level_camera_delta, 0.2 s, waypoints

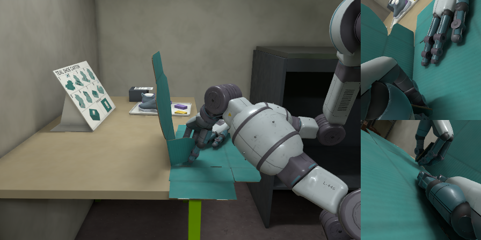R 126 497 1125, -27 92 -28, -63 -39 -67, 35, tips 72 128 92, 38 177 120, 6 189 126. L 37 406 926, -29 95 -11, 37 0 -93, 0, tips 22 -49 152, 30 -65 154, 7 -67 155. Base. Camera 1217, 0 29 96, 100 -1 0

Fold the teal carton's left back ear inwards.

R502510501504500494485t501500500i500497503m499485514 L498504509496485509500t504466484i498522489m500513493
